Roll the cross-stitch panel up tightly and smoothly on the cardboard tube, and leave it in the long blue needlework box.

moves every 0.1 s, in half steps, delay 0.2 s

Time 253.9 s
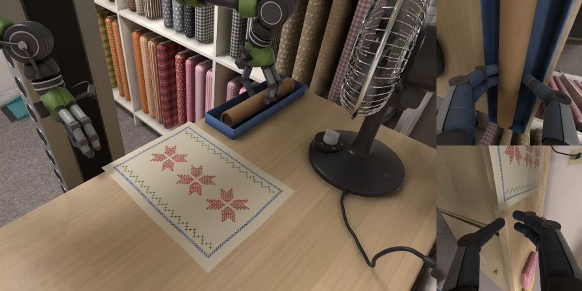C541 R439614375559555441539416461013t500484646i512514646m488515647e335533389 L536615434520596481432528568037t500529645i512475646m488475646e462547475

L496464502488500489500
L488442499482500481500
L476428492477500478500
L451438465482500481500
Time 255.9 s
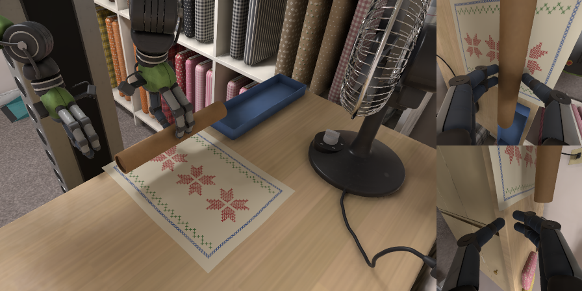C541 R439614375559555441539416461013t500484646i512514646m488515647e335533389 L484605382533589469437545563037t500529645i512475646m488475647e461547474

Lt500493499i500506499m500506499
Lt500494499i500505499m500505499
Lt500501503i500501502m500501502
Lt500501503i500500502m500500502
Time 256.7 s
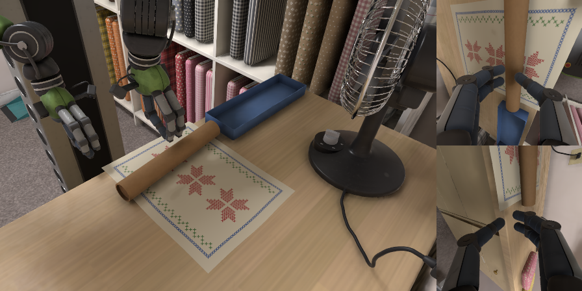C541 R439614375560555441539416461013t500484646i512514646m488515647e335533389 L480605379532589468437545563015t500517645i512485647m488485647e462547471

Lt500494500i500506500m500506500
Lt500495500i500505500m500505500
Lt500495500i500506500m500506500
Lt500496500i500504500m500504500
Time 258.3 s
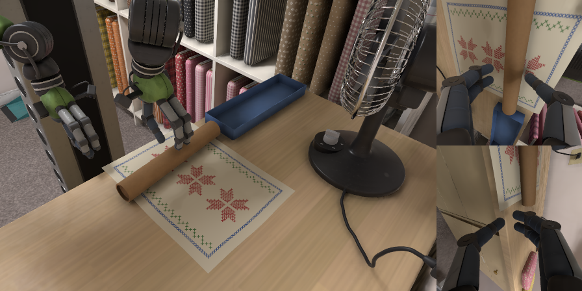C541 R439614375560555441539416461013t500484646i512514646m488515647e335533389 L481608377529593476429538559053t500535646i512466647m488466647e463547465

L501516498507498508500
L503518500507498508500
L503518500507500508500
L502518501507500510500
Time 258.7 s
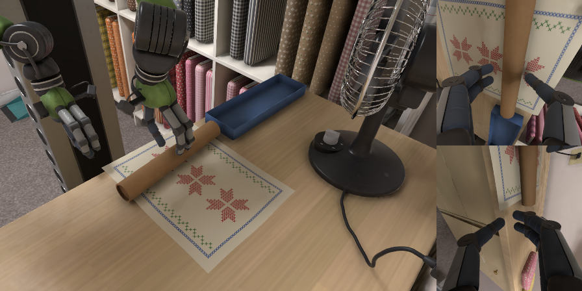C541 R439614375560555441539416461013t500484646i512514646m488515647e335533389 L482610376525595480427532560053t500535646i512466647m488466647e464546462

L502518501507500510500
L502518501507500510500
L503516500507500508500
L503516500507500508500
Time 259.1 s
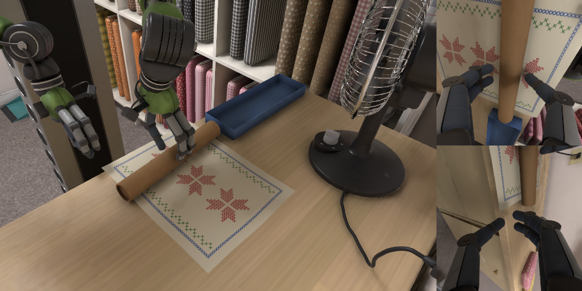C541 R439614375560555441539416461013t500484646i512514646m488515647e335533389 L482613376520597483425526561053t500535646i512466647m488466647e465546459

hold
hold
hold
hold
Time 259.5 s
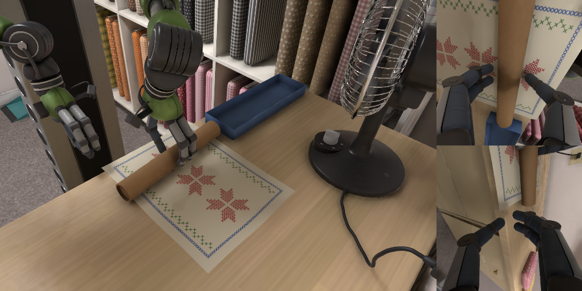C541 R439614375560555441539416461013t500484646i512514646m488515647e335533389 L482616376516598487424521562053t500535646i512466647m488466647e466545455

hold
hold
L499500504
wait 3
Lt500497500i500504500m500504500
Lt500495500i500505500m500505500
Lt500495500i500505500m500505500
Lt500495500i500505500m500505500
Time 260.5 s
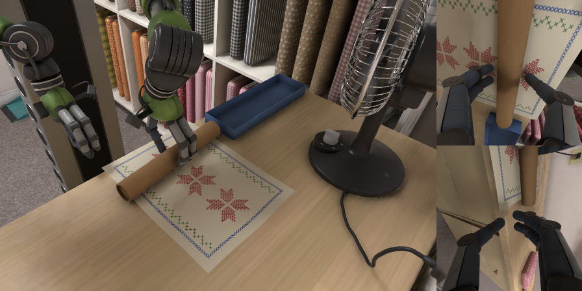C541 R439614375560555441539416461013t500484646i512514646m488515647e335533389 L482616376516598487424521562053t500535646i512466647m488466647e466545455

Lt500495500i500505500m500505500
Lt500495500i500505500m500505500
Lt500498500i500501500m500501500
Lt500495499i500504499m500504499
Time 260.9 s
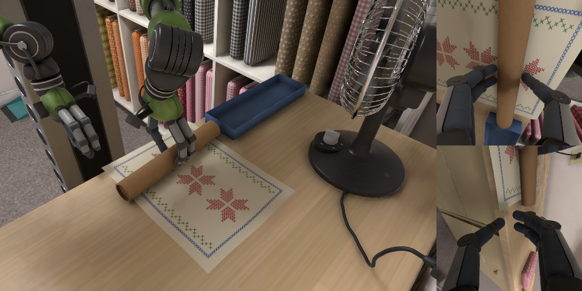C541 R439614375560555441539416461013t500484646i512514646m488515647e335533389 L482616376516598487424521562040t500529646i512472647m488472647e466545455

Lt500490497i500507498m500508498
Lt500489496i500509497m500509497
hold
Lt500489497i500510498m500510498
hold
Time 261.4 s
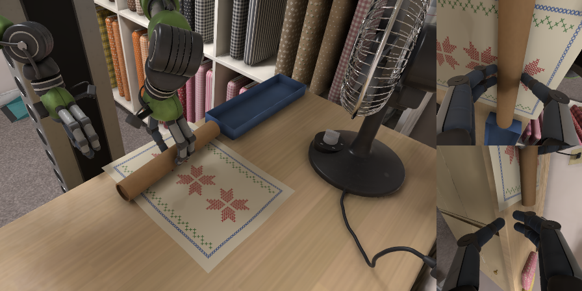C541 R439614375560555441539416461013t500484646i512514646m488515647e335533389 L482616376516598487424521562037t500527645i512473647m488473647e466545455

Li500509498
hold
L499490504498500499500
L498480506495502496500
L494476511492506491500
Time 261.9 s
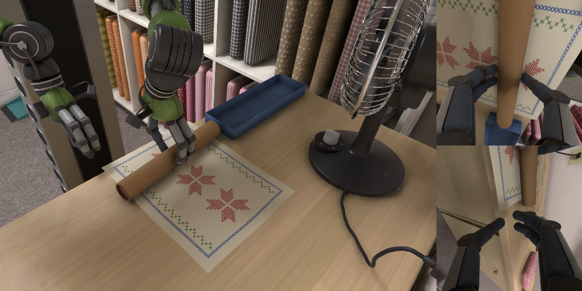C541 R439614375560555441539416461013t500484646i512514646m488515647e335533389 L482616376516598487424521562037t500527645i512473647m488473647e466545455

L491476516488510486500
L490480520486514485500
L490484520488516486500
L492490517492512491500
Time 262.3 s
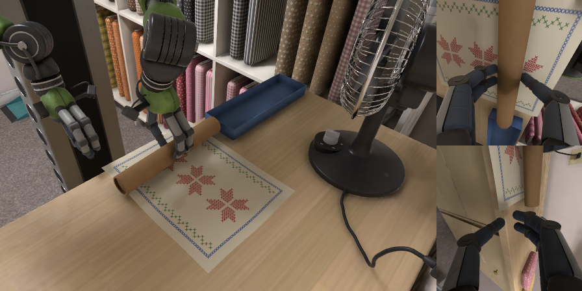C541 R439614375560555441539416461013t500484646i512514646m488515647e335533389 L482613377520596482427527563037t500527645i512473647m488473647e465546459

hold
hold
hold
hold
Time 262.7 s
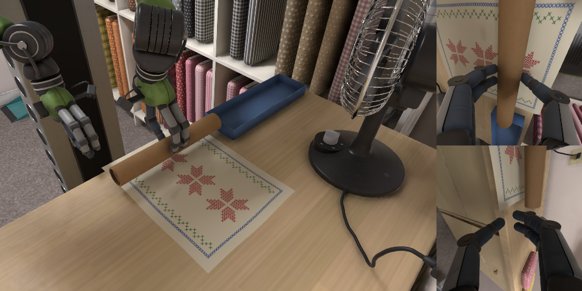C541 R439614375560555441539416461013t500484646i512514646m488515647e335533389 L481611379524594476433534566037t500527645i512473647m488473647e463547465

L500508503498500499500
L502518501
L502524501
L500526500500502500500
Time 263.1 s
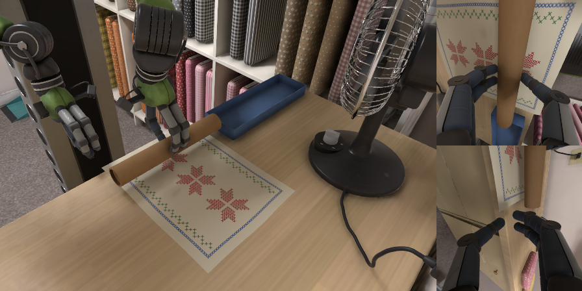C541 R439614375560555441539416461013t500484646i512514646m488515647e335533389 L481612379524594476433534566037t500527645i512473647m488473647e463547465

L500518500
hold
hold
hold
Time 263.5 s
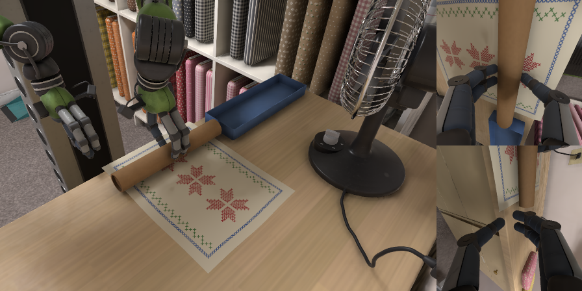C541 R439614375560555441539416461013t500484646i512514646m488515647e335533389 L481616379524594476434534567037t500527645i512473647m488473647e463547465

hold
Lt500495499i500505499m500505499
Lt500499500i500501500m500501500
Lt500501500i500498500m500498500
Lt500502500i500497500m500497500
Lt500503500i500496500m500496500
Lt500507500i500492500m500492500
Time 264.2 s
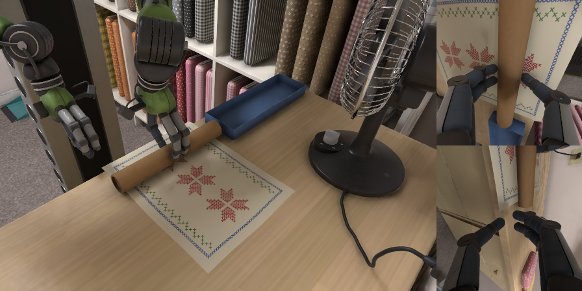C541 R439614375560555441539416461013t500484646i512514646m488515647e335533389 L481616379524594476434534567040t500529645i512472647m488472647e463547465

Lt500507500i500494500
Lm500496500
hold
hold
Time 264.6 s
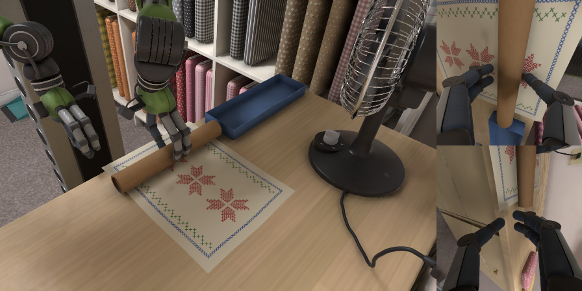C541 R439614375560555441539416461013t500484646i512514646m488515647e335533389 L481616379524594476434534567052t500534645i512466647m488465647e463547465

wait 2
L499492504498500499500
L494478508495500496500
L491464516492498491500
L489452524487498488500
L491446536483500482500
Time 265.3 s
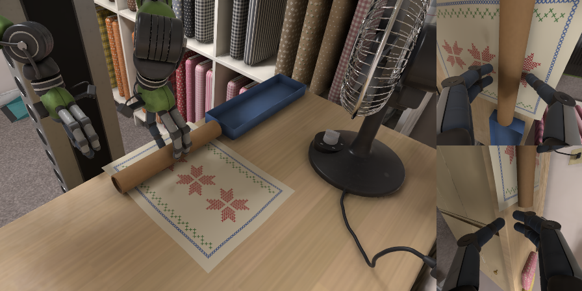C541 R439614375560555441539416461013t500484646i512514646m488515647e335533389 L481615379525594475434535566055t500537645i512465647m488464647e463547466

L495444549477500478500
L501448556475500476500
L503458552477500478500
L504468538483500482500
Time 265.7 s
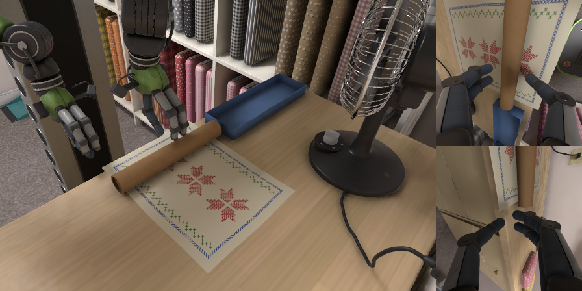C541 R439614375560555441539416461013t500484646i512514646m488515647e335533389 L480606384534588466438548562055t500537645i512465647m488464647e461547476

L503482522
hold
hold
hold
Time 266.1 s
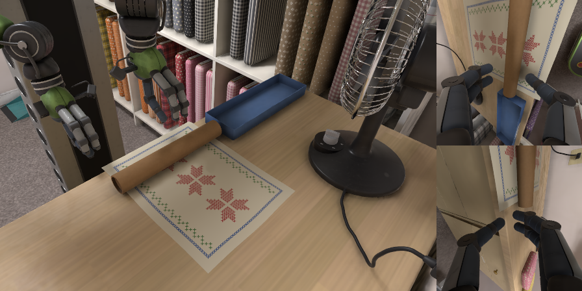C541 R439614375560555441539416462013t500484646i512514646m488515647e335533390 L480601390541581459443559557055t500537645i512465647m488464647e460546488

hold
hold
R509506512 L498504529492500494500t500492501i500509500m500509500
R519512522 L498510556487500488500t500488501i500512500m500512500
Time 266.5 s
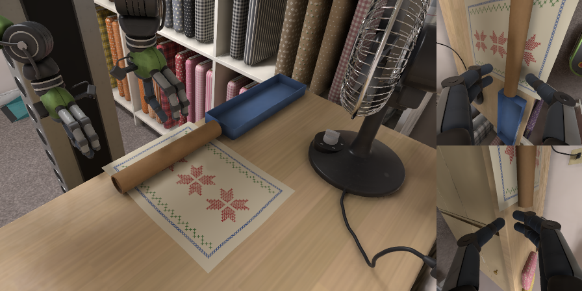C541 R439614375560555441539416461013t500484646i512514646m488515647e335533389 L480601390542581459443559557055t500537645i512465647m488464647e460546489

R531522531 L496520592478500479500t500488500i500512500m500513500
R538528536 L494528611472500471500t500487500i500513500m500513500
R533534525 L491550611470500470500t500497499i500502499m500503499
R529534512 L489572597471500473500t500493498i500506498m500506498
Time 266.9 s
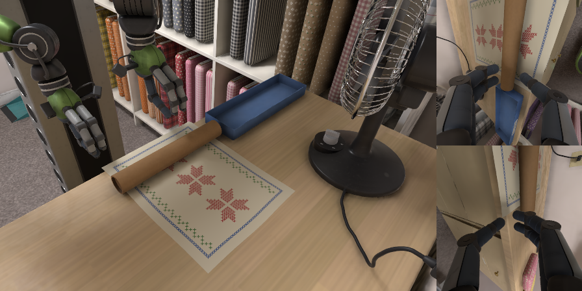C541 R441617378560555441539416462013t500484646i512514646m488515647e338535387 L480603399548575453447567553032t500525646i512476647m488476647e460544499

R522532497 L491588568477502478500t500497500i500502500m500502500
R517528488 L496592542480502483500t500494498i500505499m500505499
R515522484 L505580514t500492497i500507498m500507498
R512514484 L512564497494500495500t500501500i500499500m500500501
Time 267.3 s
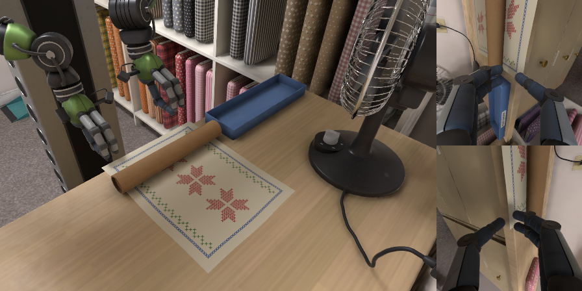C541 R446622380559554441539416462013t500484646i512514646m488515647e344538387 L479614413558559443458581541019t500518645i512482646m488482646e468538516

R514508485 L516540485t500498500i500501500m500501500
R512504487 L519524482t500502502i500500501m500499501
R510506490 L518516483t500499500m500502499
R506508495 L514514488t500502501i500500501m500500501
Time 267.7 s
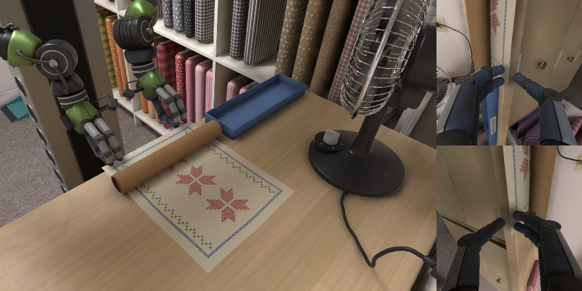C541 R448624377560555441539416461013t500484646i512514646m488515647e346539390 L481623412560554441461584538013t500515644i512484645m488485646e469538515

L509510492t500498500i500501500m500502500
Lt500502501i500499501m500499501
Lt500497499i500503499m500504499
Rm500498500 Lt500501501i500501501m500501500
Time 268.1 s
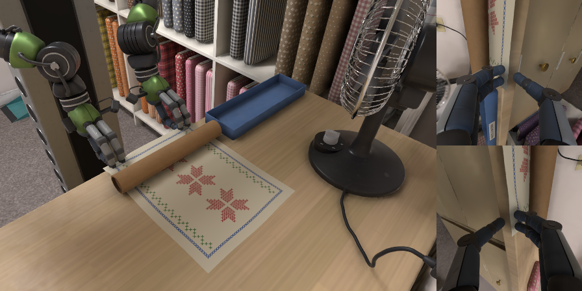C541 R449625376560554441538416462015t500484646i512516647m488516647e348540392 L483625411560554441461584538013t500515645i512485646m488485646e466539512

Rm500497499
Ri500497500 Lt500502501
hold
Rm500496499 Li500503499
Lm500502500
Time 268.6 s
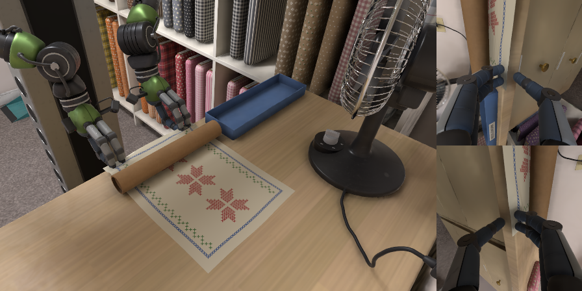C541 R449625376560554441538416462015t500484646i512517647m488517647e348540392 L483625410560554441461584538015t500516646i512483647m488484647e465540512

Ri500496499
Rm500496499 Lm500503500
Li500504499
Rt500504500i500498499m500494499 Lt500496500i500506499m500506499
R500500500t500505500i500499500m500494500 L500500500t500495500m500507500
R498498499t500505500m500499500 L499496502t500495500i500501500m500502500
R497494500t500505500 L499494502t500495500m500501499
R497492500t500505500 L499494502t500495500
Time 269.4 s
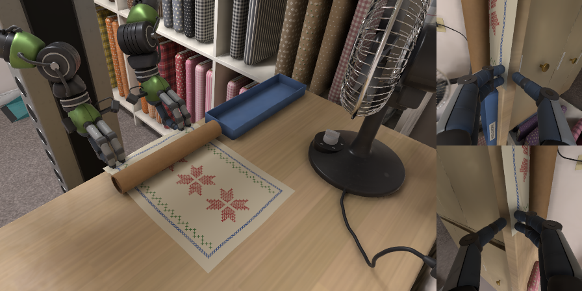C541 R450625376560554441538416462012t500487646i512516647m488516647e348540392 L483625410560554441461584538012t500513646i512484647m488484647e465540512

Rt500505500 L499494502t500495500
R500494500t500505500 L499494502t500495500
R500490500503500502500t500505500 L500488500503500502500t500495500
R501482498505500506500t500502499i500498499m500498499 L501480498506500505500t500498499i500503499m500501500
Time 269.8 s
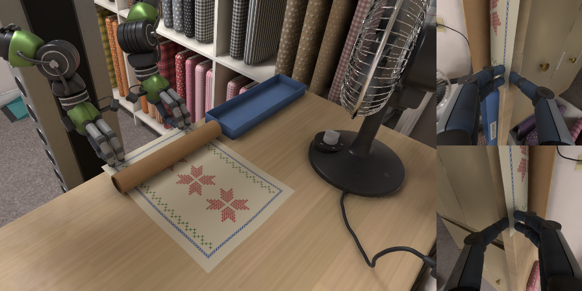C541 R449624376560555441539416461005t500493646i512515647m488515647e347540391 L483624410560555441461584538004t500507646i512485647m488486647e466539513

R502476497508500509500t500505497i500494498m500494498 L504474495508500509500t500495497i500507498m500505499
R505472496510500510500t500509495i500491497m500490497 L504472495510500510500t500491495i500510497m500509497
R505472496512500511500t500510495i500490497m500490497 L504472495512500511500t500489494i500510496m500510496
R504474498510500510500 L502474497510500510500i500508497m500508497
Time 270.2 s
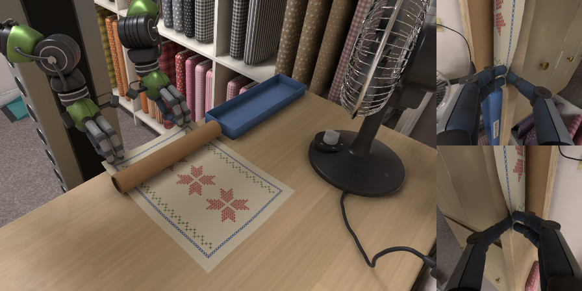C541 R449621376558558443541419459000t500499644i512512646m488512646e346539393 L483621410558558443459581541000t500501644i512489646m488488646e464539513

R503480500 L501482498507500508500
R500488500505500504500t500509495m500492497 Lt500492496
L500496500
hold
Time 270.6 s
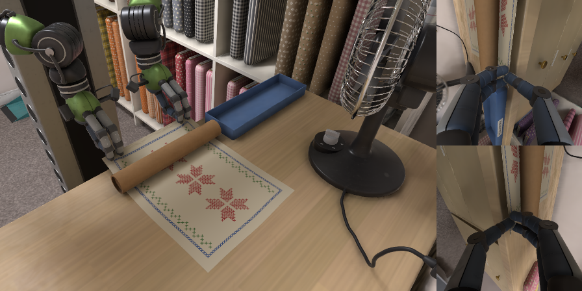C541 R450618376555564446545423455000t500499644i512510645m488511646e346540396 L483618410555564446455577545000t500500643i512490645m488490645e461539513

hold
R500500500
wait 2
R501502498 L500500500
R500502497 L501500498
hold
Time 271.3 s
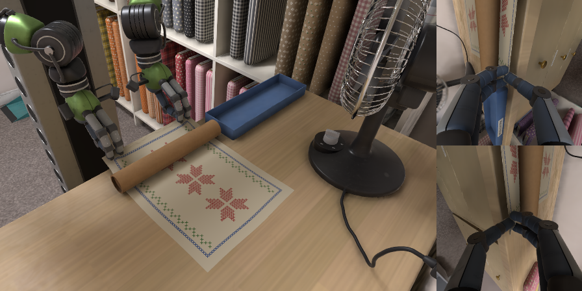C541 R450617376555564446546424454000t500500643i512510645m488510646e346540396 L483617410554564446454577545000t500500643i512490645m488490645e461539513

hold
hold
R508486493506500509500 L508486493508500509500
R515472486517500518500 L515472486518500516500
R527456475525500527500 L524458475526500525500
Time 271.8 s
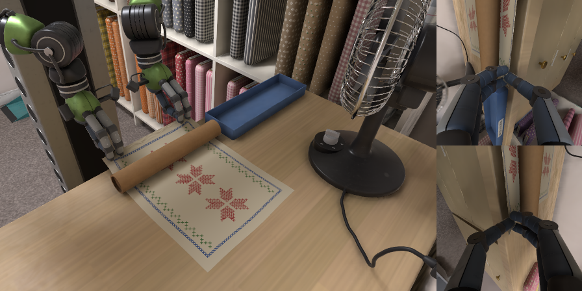C541 R450618375555564446545424454000t500500643i512510645m488510646e347540397 L484617409554564446454577545000t500500643i512490645m488490645e461539513

R533450467530500530500 L531452469530500530500
R543450457528500529500 L541450459528500529500
R550454450525500527500 L550454450527500528500
R555466447522500521500 L555466447522500521500
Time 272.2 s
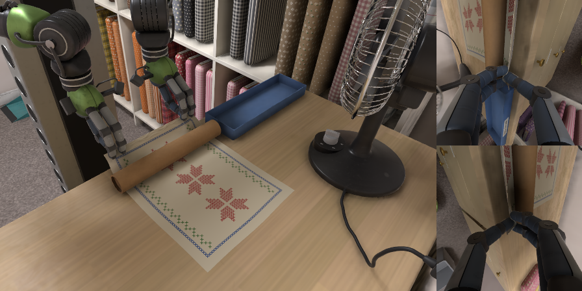C541 R453613373546576454554434447000t500500643i512510645m488510646e353542401 L486613407547575454447566553000t500500643i512490645m488490645e456542506

R554476445518500519500 L555476447518500519500
R550488450513500512500 L550488450513500512500
R545496454508500509500 L545496457508500509500
R539502462 L539502462505498504500
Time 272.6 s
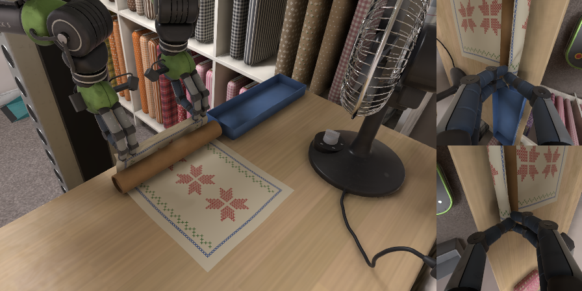C541 R461607365536586465561449439000t500500643i512510645m488510646e370546401 L494607399536586464439551561000t500500643i512490645m488490645e456546489

R531504469502502504500 L533504470
R528506473 L528506473
R522506477 L524506478500500500500
R515504484500500500500 L516504485
